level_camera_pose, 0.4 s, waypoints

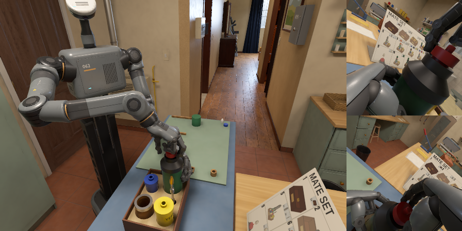R -31 433 550, -2 100 0, 97 2 -22, 56, tips 17 11 124, 27 83 125, 6 83 125, -13 40 66. L -22 549 557, -43 34 -83, -89 -1 46, 72, tips 17 -5 124, 28 -93 125, 6 -93 125, -14 -43 56. Base. Camera 663, -2 46 89, 100 4 0
R492608388498600500597502478056t500500500i500500500m500500500r500500500 L495637389457534417411499546072t500500500i500500500m500500500r500500500 B500500500

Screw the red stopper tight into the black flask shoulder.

R493608387499600500590501543046t500507500i500497500m500498500 L495637389457534417411499546057t498487500i501506501m500506499
